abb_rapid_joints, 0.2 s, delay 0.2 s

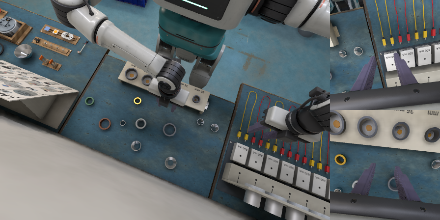R joints 98 6 -103 93 -82 77 -94, 401 41 81, 1 1 -100, 0 100 1, 48. L joints 122 78 -114 114 -82 94 -145, 381 385 163, 1 0 -100, 1 100 0, 45. Torso joints 336. Base. Camera 600 97 720, -27 -8 -96, -41 91 4
T_ROB_R: MoveAbsJ [98.4,5.5,-102.9,92.9,-82.3,77.3,-94.1], vmax, fine, tool0;
T_ROB_R: g_MoveTo 47.7;
T_ROB_L: MoveAbsJ [121.7,78.1,-113.7,114.4,-81.6,94.1,-145.2], vmax, fine, tool0;
T_ROB_L: g_MoveTo 44.7;
Set_torso [335.5];
Set_base [0.0,0.0,0.0];

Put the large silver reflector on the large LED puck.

T_ROB_R: MoveAbsJ [95.0,5.2,-103.6,74.0,-82.8,78.4,-112.1], vmax, fine, tool0;
T_ROB_R: g_MoveTo 57.7;
